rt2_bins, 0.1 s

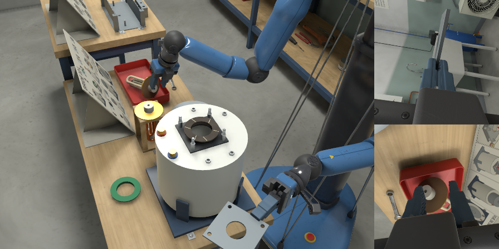R 467 -468 847, 16 -32 -93, 98 -3 18, 36. L 548 208 916, 98 21 0, 0 0 -100, 5. Base. Camera 955 526 1691, -38 -61 -69, -85 52 1

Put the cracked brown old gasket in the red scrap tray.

0 130 145 142 134 116 110 156 128 128 128 128 128 128 255 128 128 128
